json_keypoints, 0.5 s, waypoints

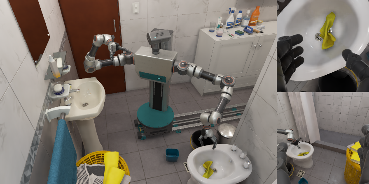R 409 -149 1178, 54 83 -17, 84 -54 6, 126, tips 0 -75 145, 23 74 147, 0 74 147, -23 74 147. L 471 600 551, 30 28 -91, -3 -95 -30, 70, tips 0 44 145, 23 -43 146, 0 -43 147, -23 -43 147. Base. Camera 1517 501 1815, -71 -33 -62, -40 92 -3
{"right": {"points": [344.5, -247.8, 1198.5, 347.3, -109.4, 1174.2, 470.4, -187.6, 1182.4], "thumb": [0.0, -75.3, 145.1], "index": [23.0, 73.6, 146.7], "middle": [0.0, 73.6, 146.7], "ring": [-23.0, 73.6, 146.7]}, "left": {"points": [435.4, 566.6, 660.9, 469.8, 557.0, 537.9, 472.6, 642.5, 564.6], "thumb": [0.0, 44.3, 144.7], "index": [23.0, -42.6, 146.4], "middle": [0.0, -43.0, 146.8], "ring": [-23.0, -42.7, 146.7]}, "base": [0.0, 0.0, 0.000]}

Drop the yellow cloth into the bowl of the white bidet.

{"done": true}
